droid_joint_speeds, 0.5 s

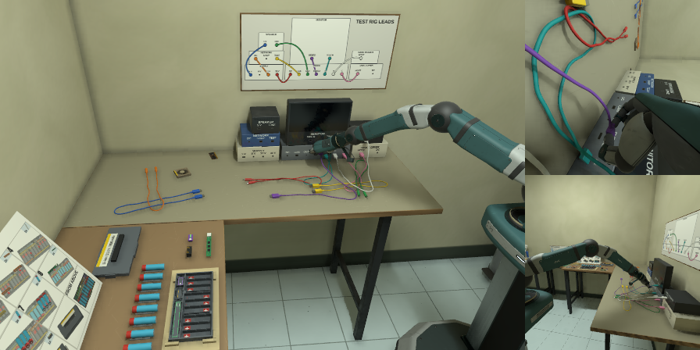R joints 55 63 62 -1 -63, 504 -677 877, -15 -73 -67, 99 -16 -4, 7, tips 18 31 107, 18 61 109, 6 45 63. Torso joints 606. Base. Camera 948 757 1633, -11 -85 -51, -99 12 2

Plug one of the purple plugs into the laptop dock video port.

[0.00, 0.19, -0.24, 0.05, 0.00, 1.00, 0.000, 0.000, 0.000, 0.000, 0.000, 0.000, 0.000, 0.000, 0.000, 0.000, 0.000, 0.000, 0.000]
